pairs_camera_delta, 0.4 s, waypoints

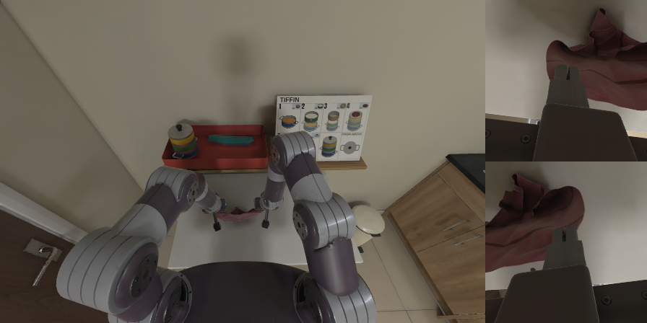R 91 220 863, -9 40 91, 100 0 9, 2. L -116 228 854, 3 40 92, 100 -6 0, 2. Base. Head 0 48. Camera 1012, 0 -67 -74

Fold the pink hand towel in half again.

R: position x=+2 y=-18 z=-68 rotation rx=-4.0 ry=+1.3 rz=+0.6 grip=-2 | L: position x=+0 y=-21 z=-65 rotation rx=-4.8 ry=+1.9 rz=+0.4 grip=-2 | base forward=+0 left=+0 turn_left=+0.0
